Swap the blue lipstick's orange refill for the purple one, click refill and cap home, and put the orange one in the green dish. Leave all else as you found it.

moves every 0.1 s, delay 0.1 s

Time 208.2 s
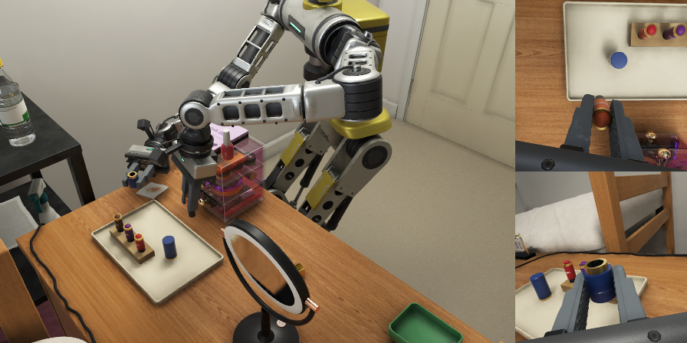C537 R421674471477500403403500523025e479660580 L463661434484598490449500586017e544598437

L506547493
L502546498
L500537500
L499525500
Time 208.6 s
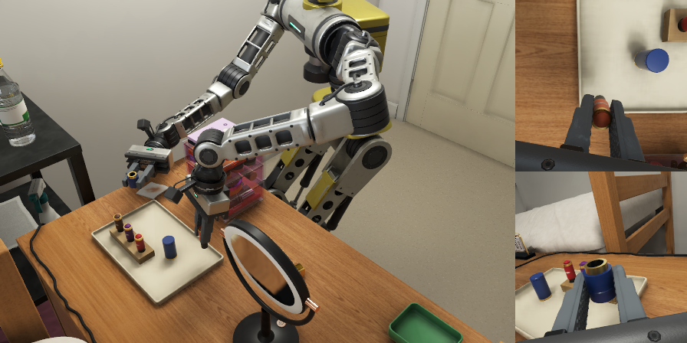C537 R421674471477500403403500523025e479660580 L467680430484598490449500586017e545604436

L500516501
L500510500
hold
L500501500
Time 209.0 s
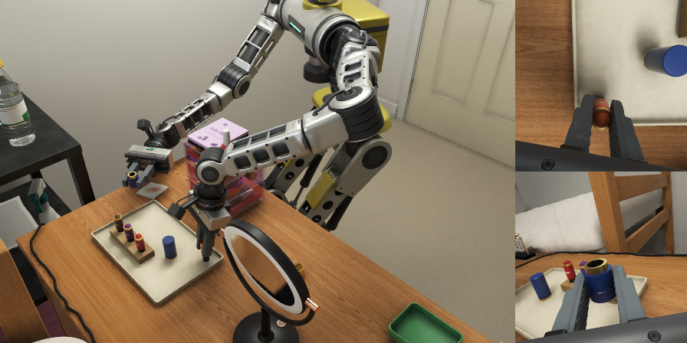C537 R421674471477500403403500523025e479660580 L467688430484598490449500586017e543606437

hold
hold
L500501500500500500515
hold
hold
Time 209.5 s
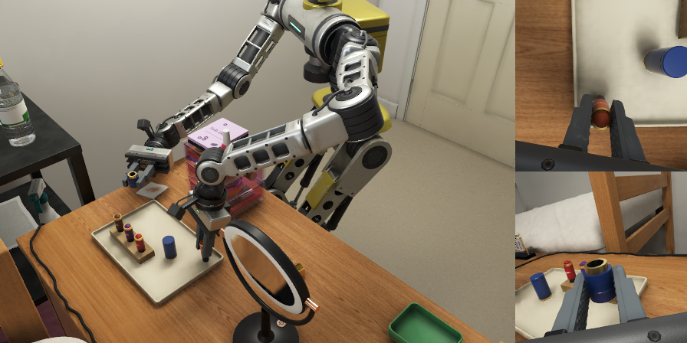C537 R421674471477500403403500523025e479660580 L467688430484598490449500586032e542607437

hold
L500494500
L500482500
L494472502
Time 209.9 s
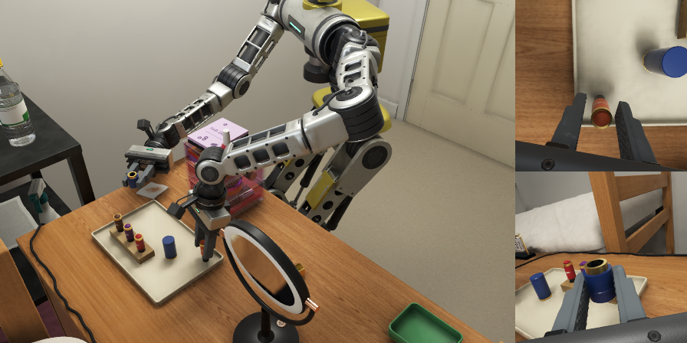C537 R421674471477500403403500523025e479660580 L467685430484598490449500586032e544606436

L484466504500501500500
L471472508500502500500
L459487511500503500500
L451498512500504500500
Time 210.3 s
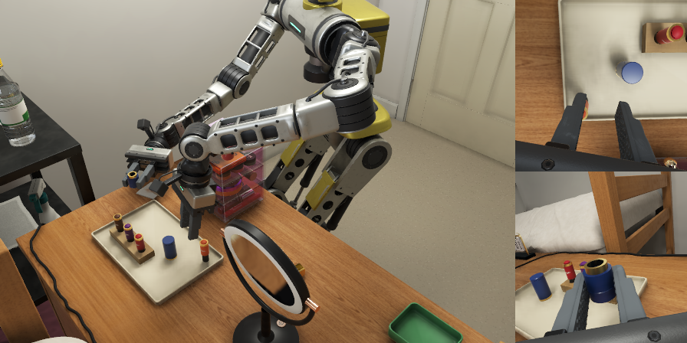C537 R421674471477500403403500523025e479660580 L458674432483598490451500587032e539603437

L449501513500504500500
L450500513500504500497
L451499513500504501497
L458501511500503501500
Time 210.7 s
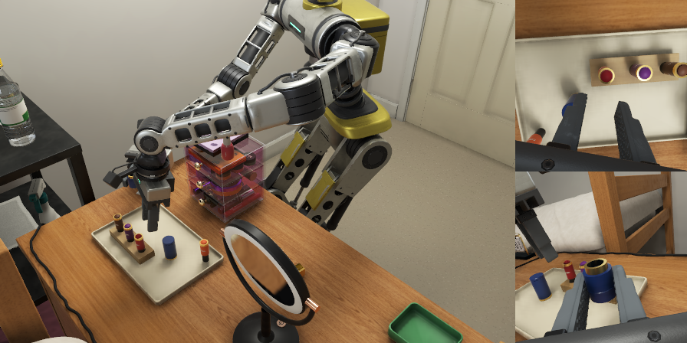C537 R421674471477500403403500523025e479660580 L436674438483598492456500590029e518604446

L470503508
L483503504499501500500
L493502501
hold
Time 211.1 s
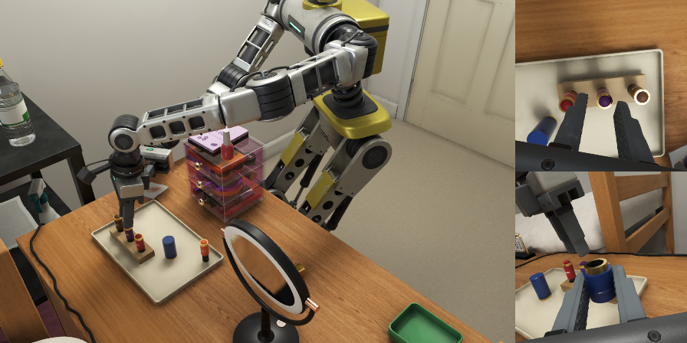C537 R421674471477500403403500523025e479660580 L424675441483598492459500591029e504608456

L500500499500500501500
hold
hold
hold
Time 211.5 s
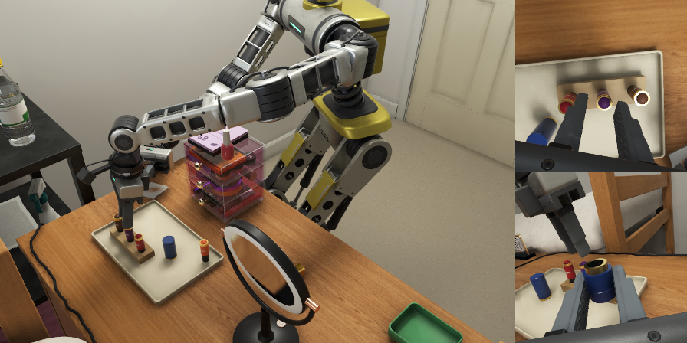C537 R421674471477500403403500523025e479660580 L424675441482598492459500591029e504608456

L499506502
L498514503
L498521503
L499523501
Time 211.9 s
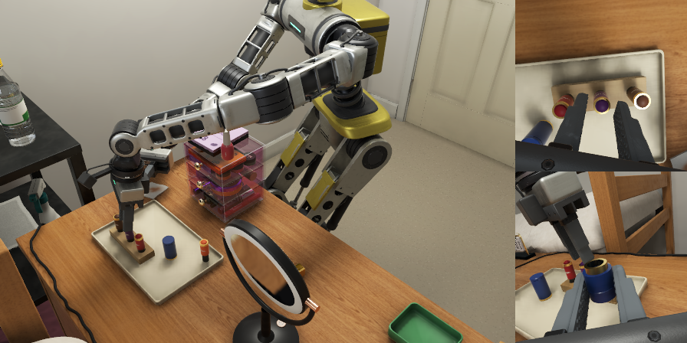C537 R421674471477500403403500523025e479660580 L423679442482598492459500591029e503609456

L500520500
L500514500
L500507501
hold
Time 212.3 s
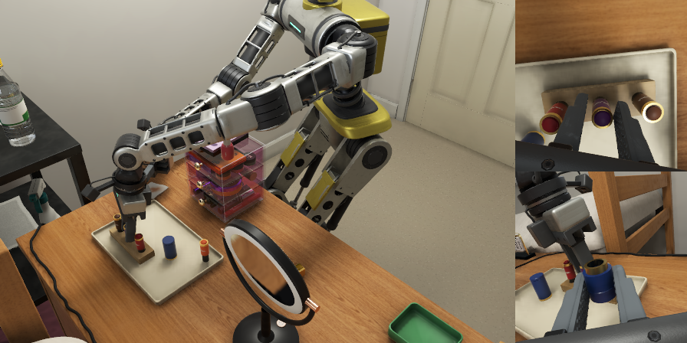C537 R421674471477500403403500523025e479660580 L423687442482598492459500591029e502614458

hold
L500500499500500500471
hold
hold
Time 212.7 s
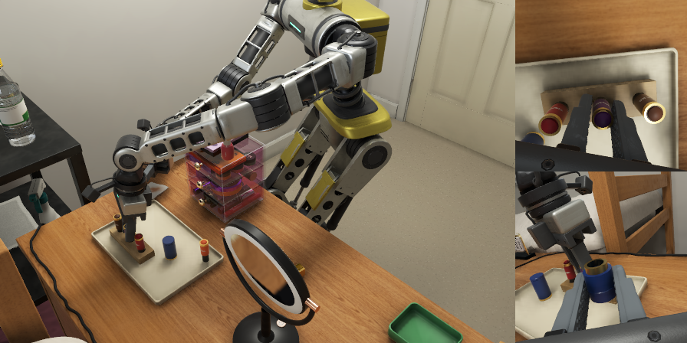C537 R421674471477500403403500523025e479660580 L423687442482598492459500591017e502614458

hold
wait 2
L500489500
L500477500
L500464500
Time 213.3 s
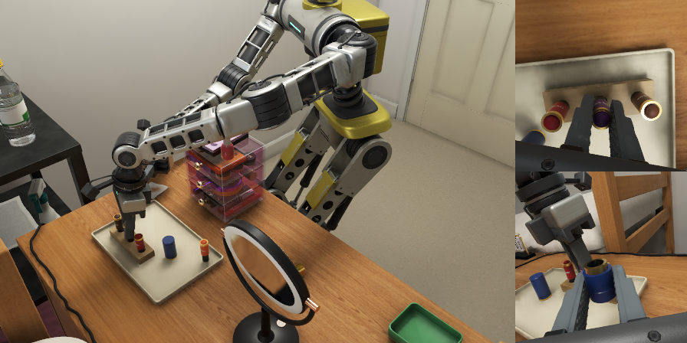C537 R421674471477500403403500523025e479660580 L423684442482598492459500591017e502613457

L500456502
L500452506
L499455513e502475501
L498467527500497499500e499478505
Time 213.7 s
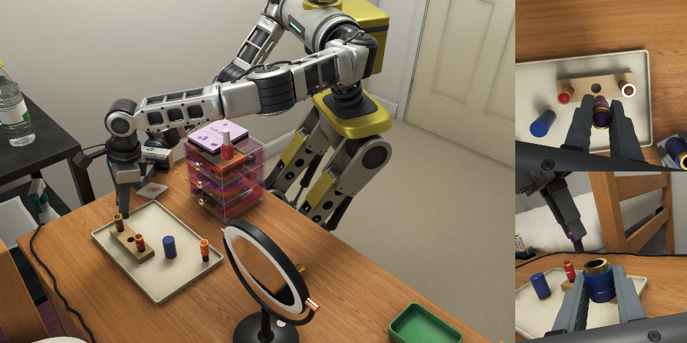C537 R421674471477500403403500523025e479660580 L423665444482598492459500591017e504604455

L497479540500495499500e498483507
L497491546500495500500e494488508
L497497547500495500500
L497500543501496500500
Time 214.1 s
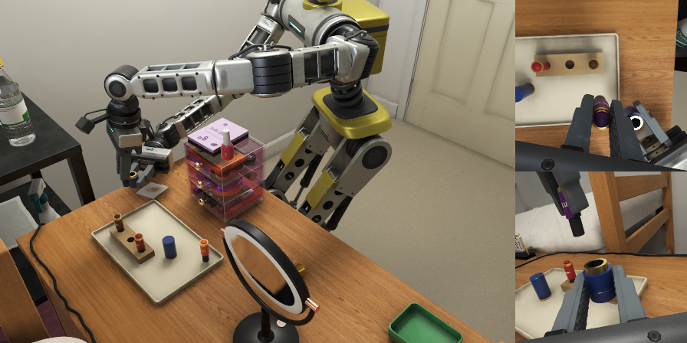C537 R421674471477500403403500523025e479660580 L422657461483598490453500588017e503596458

L498501535501497500500
L499505521
L499507509500499500500
L500506502
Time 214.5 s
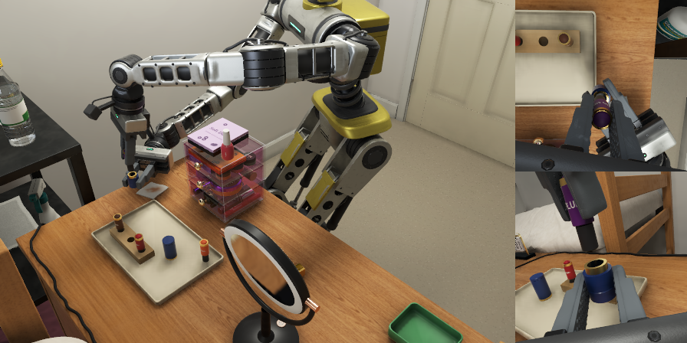C537 R421674471477500403403500523025e479660580 L421658474484598490449500586017e500595462

hold
hold
hold
L500503500
L500506500
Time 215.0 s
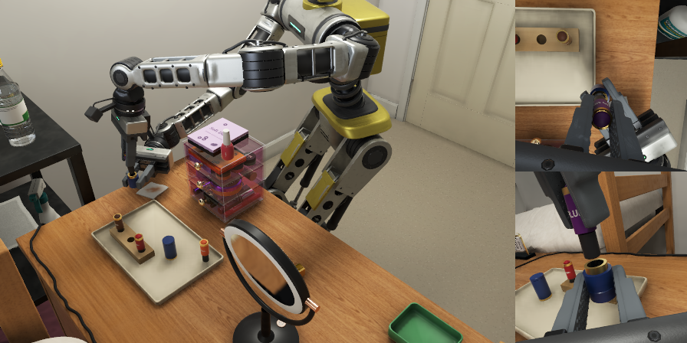C537 R421674471477500403403500523025e479660580 L421659474484598490449500586017e500595462

L500507500
L500507500
hold
hold
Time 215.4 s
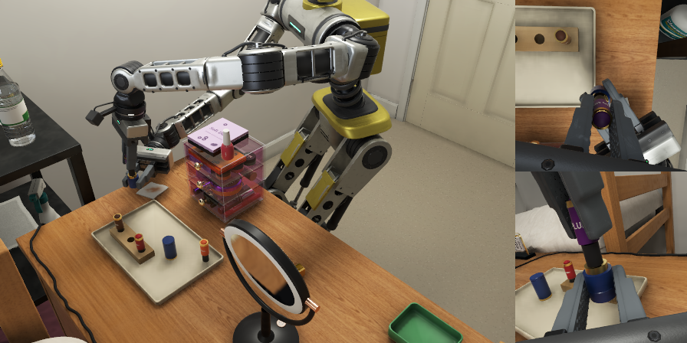C537 R421674471477500403403500523025e479660580 L421662474484598490449500586017e499597462

hold
L500505500
L500511500
L500513500
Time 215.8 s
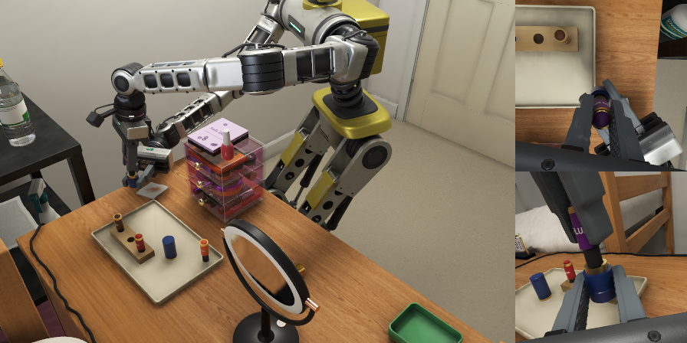C537 R421674471477500403403500523025e479660580 L421663474484598490449500586017e499597462

L500512500
L500511500
L500512499
L501514499
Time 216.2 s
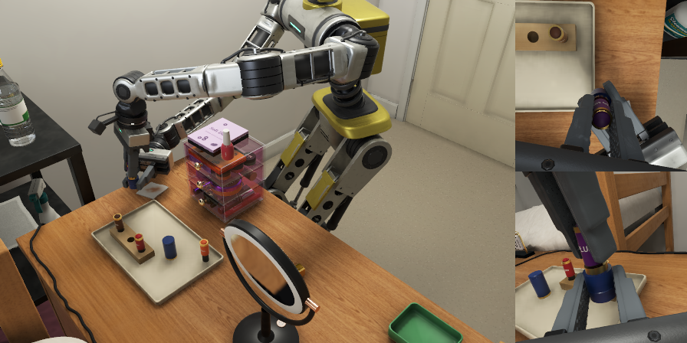C537 R421675472476501403403500524025e479660580 L421668475483598491449500586017e499599462

L501517499
L502519498
L502518498
L502508497
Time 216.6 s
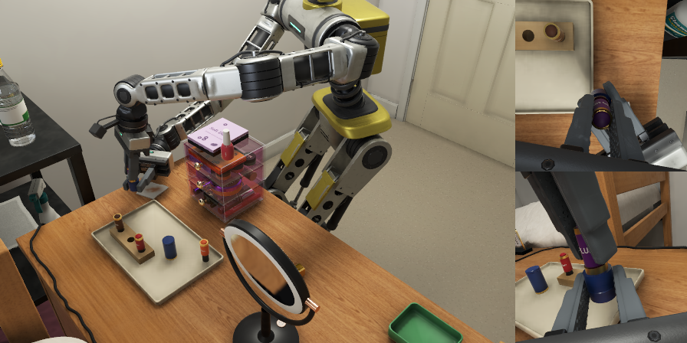C537 R421677472476503403403500524025e479660580 L421670475483598491449499586017e499601462

L502498497
L501491498
L501488499
L501492500
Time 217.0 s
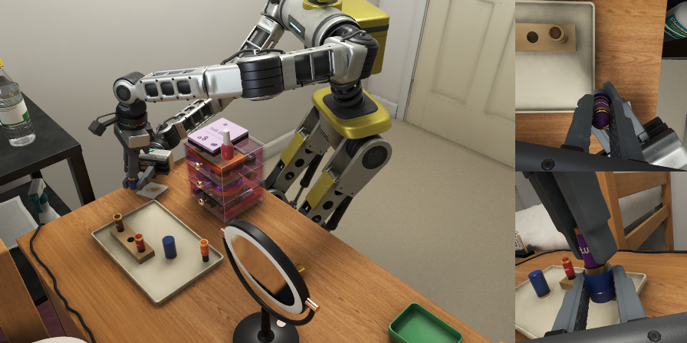C537 R421674471477501403403500523025e479660579 L421667474483598490449500586017e499599462

hold
hold
L500498501501500499515
hold
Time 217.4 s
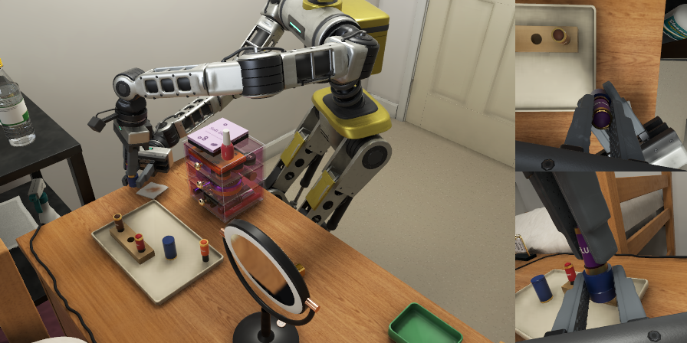C537 R421673471477500403403500523025e479660580 L421666474483598490449500586017e499599462

hold
hold
L501499500
L500490500
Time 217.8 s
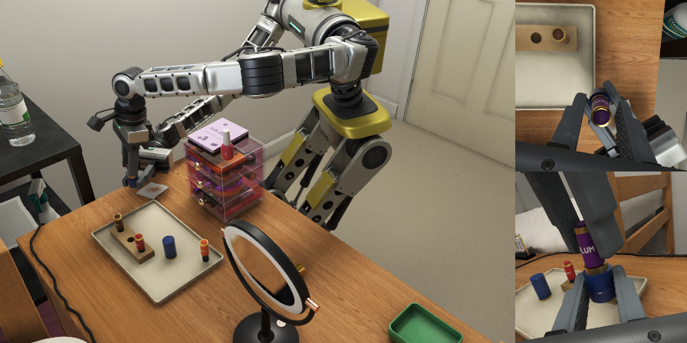C537 R421674471477500403403500523025e479660580 L421665474484598490449500586032e499599462

L501479497e503487500
L508475487500500500503
L516479476500500500505
L522489466
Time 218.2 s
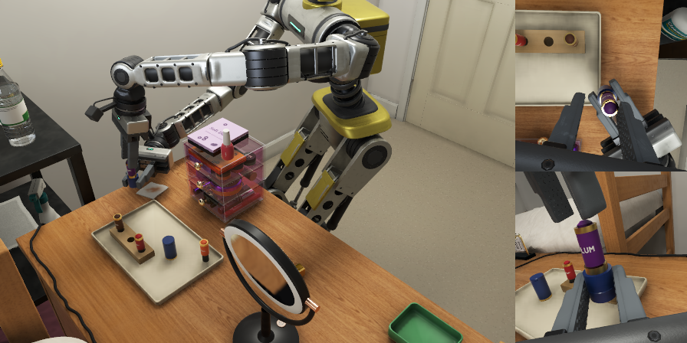C537 R421674471477500403403500523025e479660579 L424657470484598490449500586037e501594461

L525496460500500500503
L526500458
L526500458500500500504
L527501458
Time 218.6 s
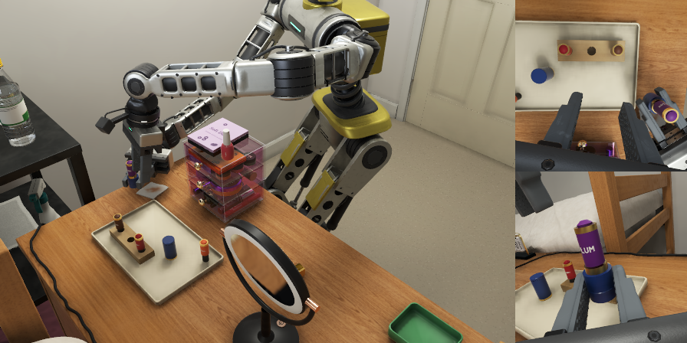C537 R421674471477500403403500523025e479660579 L435655453483598490449500586044e513594450

L527505459
L523516464e522506488
L518529471
L510539483
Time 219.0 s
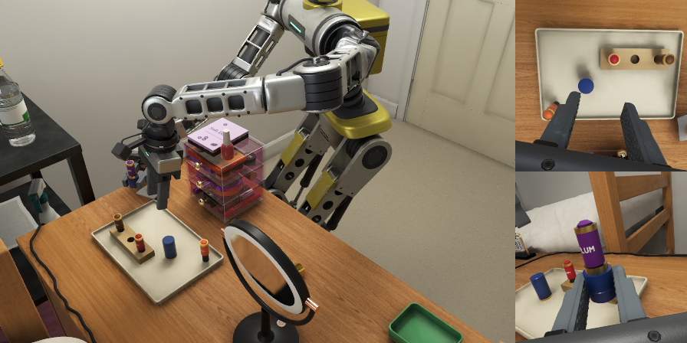C537 R421674471477500403403500523025e479660579 L445660436483598491449500586044e525596443

L504543493500500500503
L501536499
L500525500
L500512501
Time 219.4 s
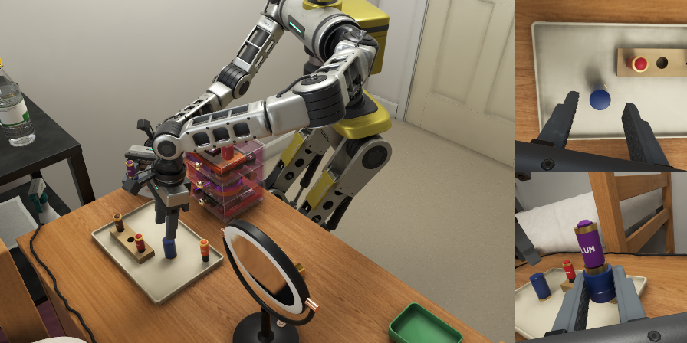C537 R421674471477500403403500523025e479660580 L447676433484598491449500586047e526603442

L500503501
hold
hold
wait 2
L500508500
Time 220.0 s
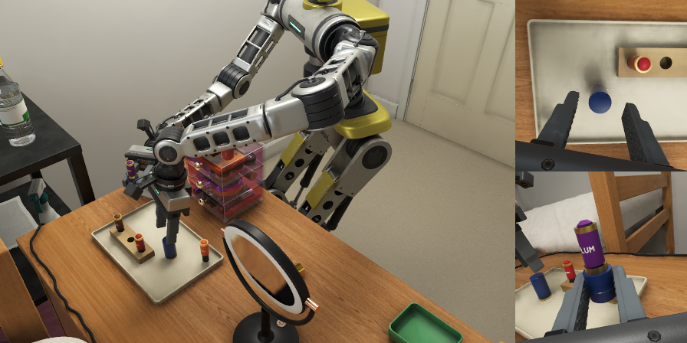C537 R421674471477500403403500523025e479660580 L447678433483598491449500586047e526604442

L500516500
L500523500
L500524500
L500521500
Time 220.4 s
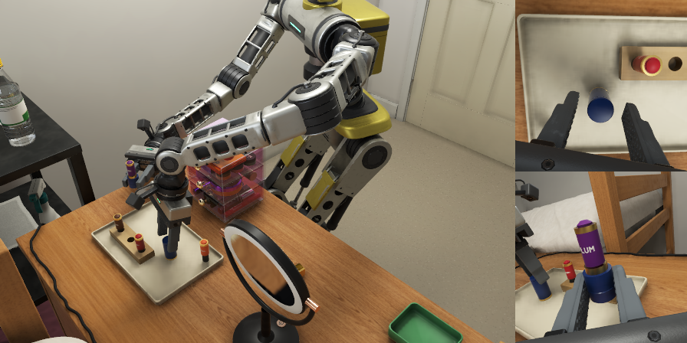C537 R421674471477500403403500523025e479660580 L447686433484598491449500586047e525607442

L500516500
L500508500
hold
hold
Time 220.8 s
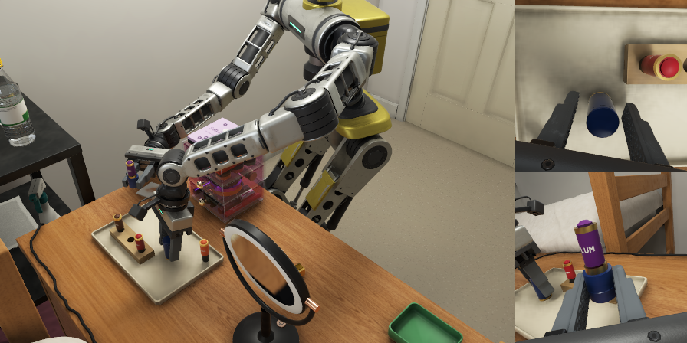C537 R421674471477500403403500523025e479660580 L447691433483598491449500586047e523610443

L500500500500500500460
L500500500500500500460
L500500500500500500460
L500500500500500500490
L500500500500500500490
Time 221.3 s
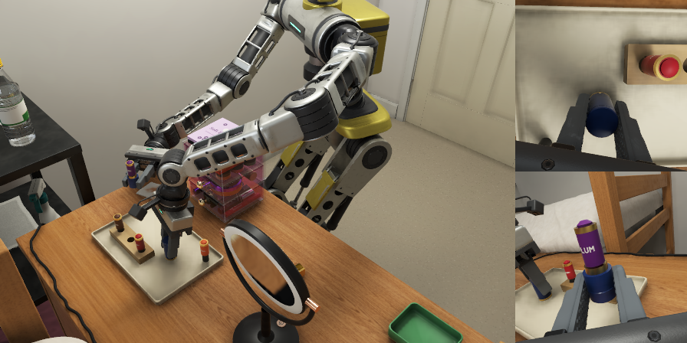C537 R421674471477500403403500523025e479660580 L447691433483598491449500586026e523610443

L500500500500500500490
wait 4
L500488500
L500475500
L500462500e506482498
L500454500e507477499
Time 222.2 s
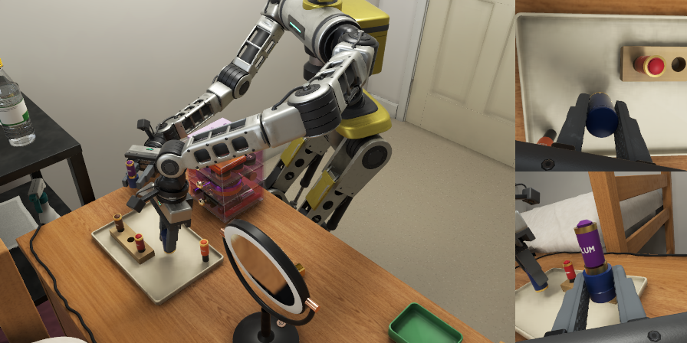C537 R421674471477500403403500523025e479660580 L447684433483598491449500586026e524608442

L500449500e507480499
L499449502e505481501
L495451508
L489457517
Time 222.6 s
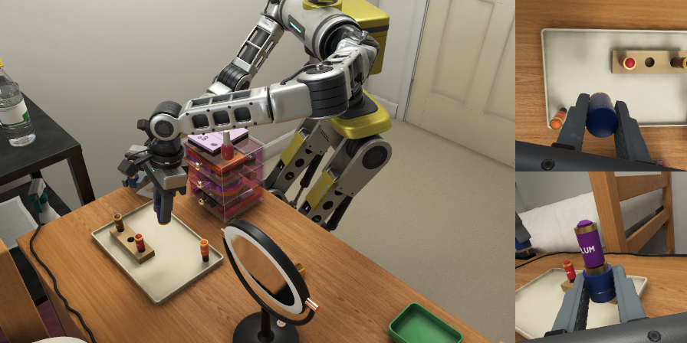C537 R421674471477500403403500523025e479660580 L447662434483598491449499586026e527598442

L481471529
L475485538
L472495543
L472499544
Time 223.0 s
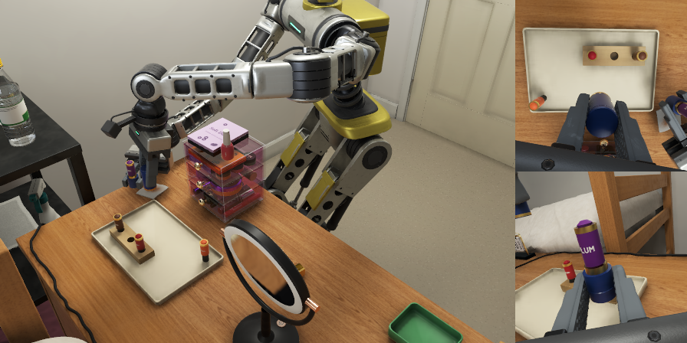C537 R421674471477500403403500523025e479660580 L438650448484598490449500586026e520593446

L473500544
L473501543
L475500538e473497525
L480501532
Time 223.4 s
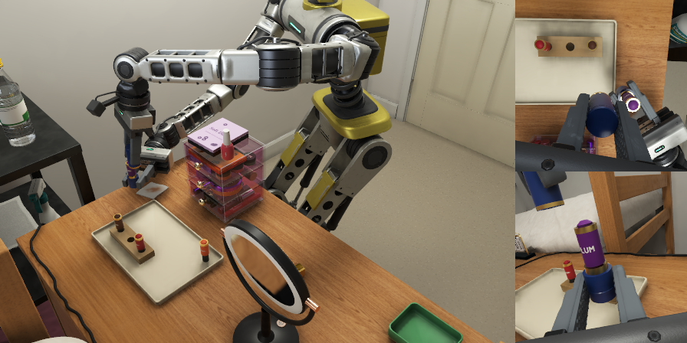C537 R421674471477500403403500523025e479660580 L426650467484598491449500586026e507592456

L488504520
L495508508
L498505502
hold
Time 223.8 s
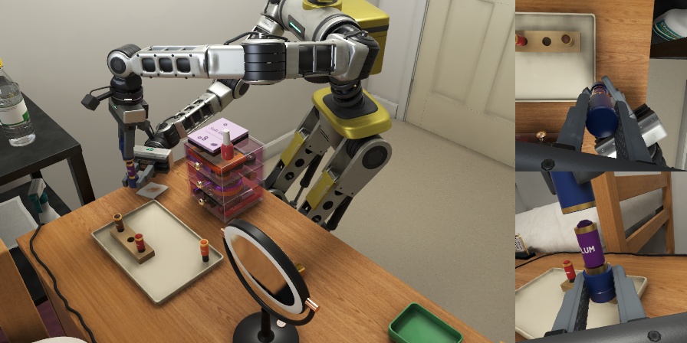C537 R421674471477500403403500523025e479660580 L421653474484598491449500586026e500592463

L500500500
hold
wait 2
L501504500
L501508500
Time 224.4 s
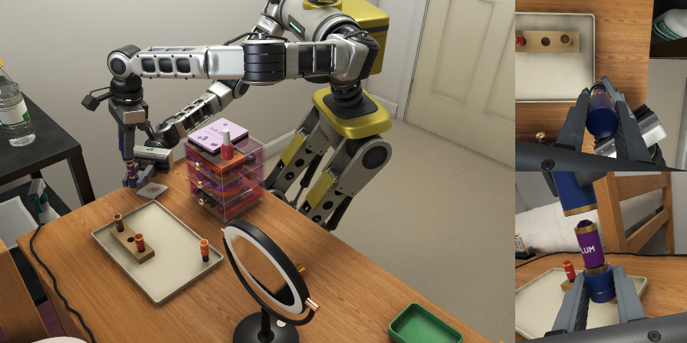C537 R421674471477500403403500523025e479660580 L421653474483598491449500586026e500592463

L500514500
L500518500
L500519500
L500516500
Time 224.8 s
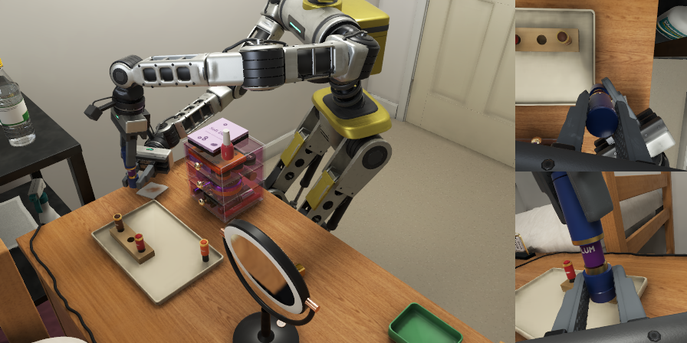C537 R421674471477500403403500523025e479660580 L421659474483598491449500586026e500595462

L500509500
L500503500
hold
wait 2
L500501500
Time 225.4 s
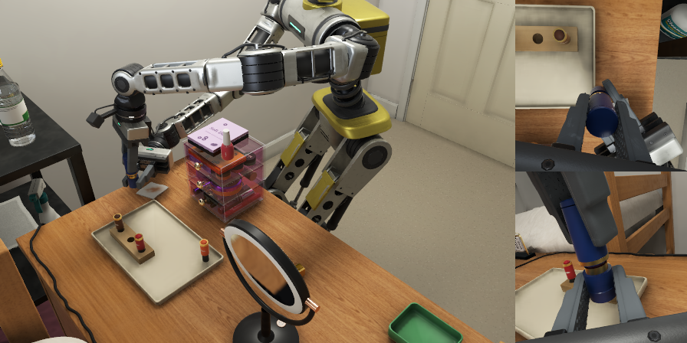C537 R421674471477500403403500523025e479660580 L421663474483598491449500586026e499597462

L500505500
L500509500
L500511500
L500512500
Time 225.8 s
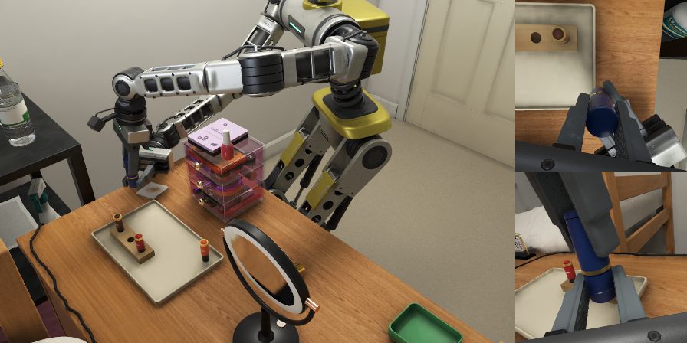C537 R421674471477501403403500523025e479660580 L421665474483598491449500586026e499598462

L500514500
L501517499
L501519499
L502519498
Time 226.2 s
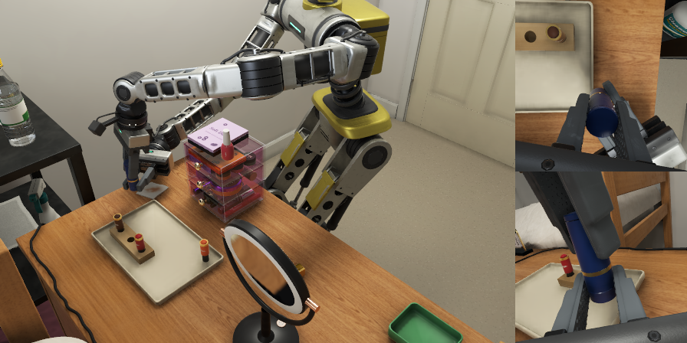C537 R421677472476503403403500524025e479660580 L421668475483598491449499586026e499600462

L502509497
L502498497
L501491498
L501489499
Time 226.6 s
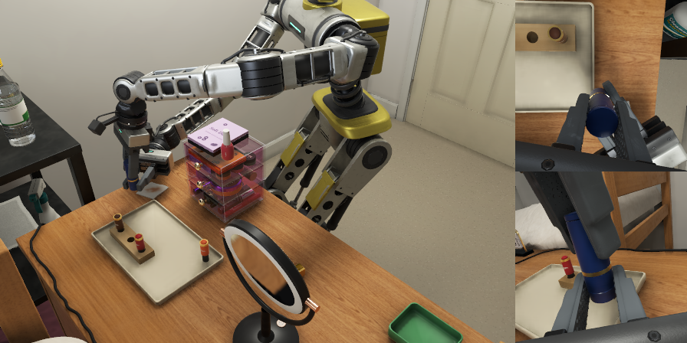C537 R421675471476502403403500524025e479660580 L421667474483598491449499586026e499599462

L501493500
hold
L500498501
hold
R500503501500500500525
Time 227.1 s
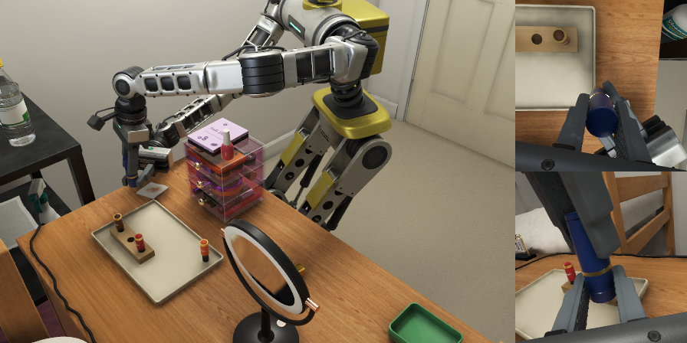C537 R421673471477500403403500523025e479660580 L421665474483598490449500586026e499598462

hold
hold
hold
R500501501
R502501509 L500502500
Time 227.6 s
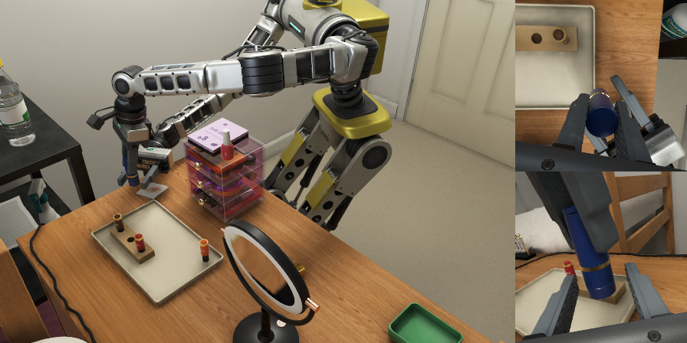C537 R421674471477500403403500523050e479660580 L421664474483598491449500586026e499598462

R504500518 L500504500
R506501528 L500503500
R508500534 L501501498
R509500536 L507501492500501500500
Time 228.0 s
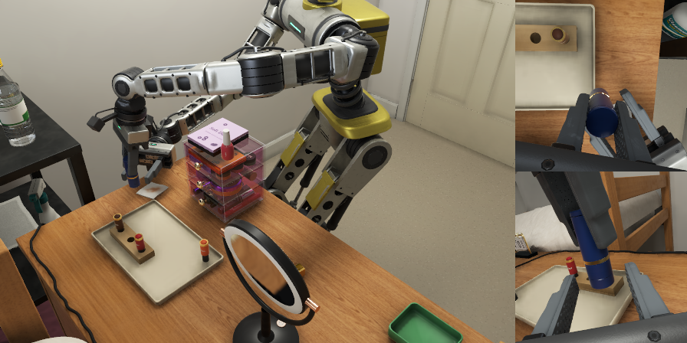C537 R423674479477500403403500523050e479666589 L421665474483598491449500586026e499598462

R509500534 L514501483500503500500
R508500527 L522502473500504500500e522495479
R505499519 L527502466500505500500
R503499509 L530502463500506499500
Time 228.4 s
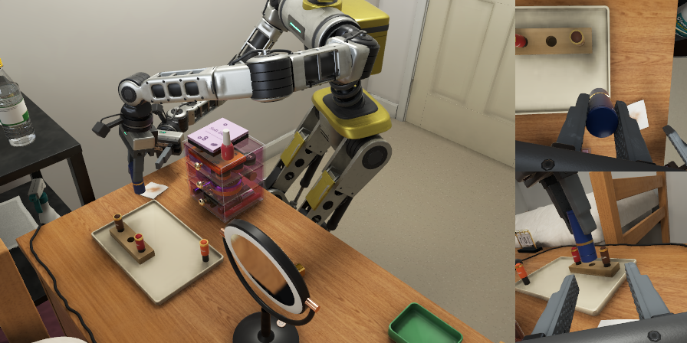C537 R426674493477500403403500523050e478671607 L427666467483598491452500588026e505598456

L531503461500506499500
R500500500 L531503462500506500500
L531503462500506500500
L530504462500506500500
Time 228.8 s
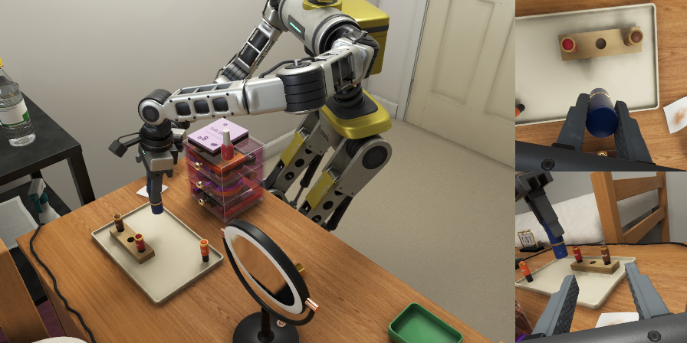C537 R427674496477500403403500523050e479671610 L440667450482598493460500592026e520599445

L528507464500505500500
L521521475500504499500
L512534486e506511497
L504532494e498508500
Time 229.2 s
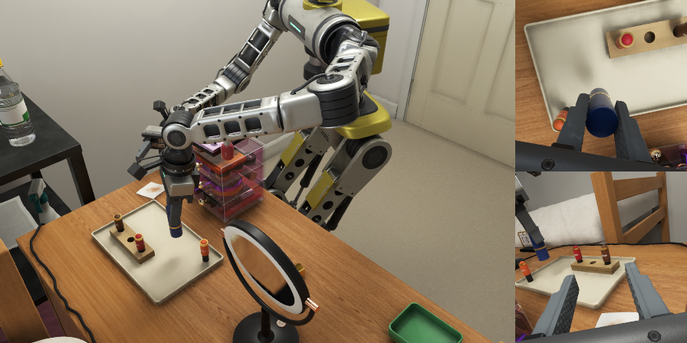C537 R427674496477500403403500523050e479672610 L452672436482598495468499595026e532602439

L501523498e496505501
L500515500
L500510500
hold
